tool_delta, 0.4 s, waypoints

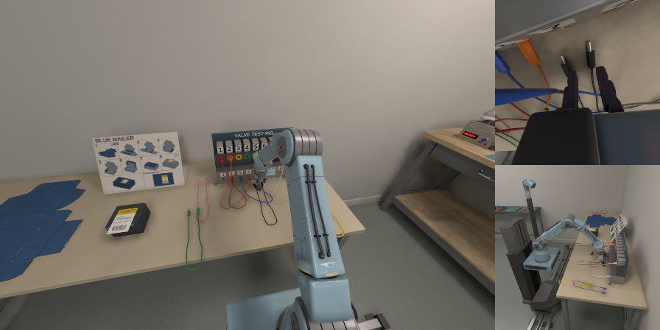R 63 628 669, -3 97 25, 99 0 12, 26. Base. Camera 672, 0 61 79, 100 0 0

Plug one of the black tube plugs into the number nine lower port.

R492470521503500489500 B500500500
